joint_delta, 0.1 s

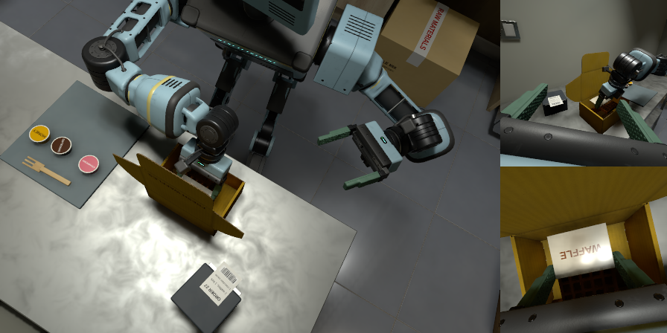R joints 130 6 -83 90 -107 99 89, 555 30 883, 36 -6 -93, -14 -99 1, 89. L joints 40 63 35 133 -72 51 -22, 447 300 1078, 67 -74 -7, -73 -65 -21, 110. Torso joints 265. Base. Camera 835 169 1752, -41 -4 -91, -38 92 13

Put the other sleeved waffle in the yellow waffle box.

R472504479509473477508499 B500500500
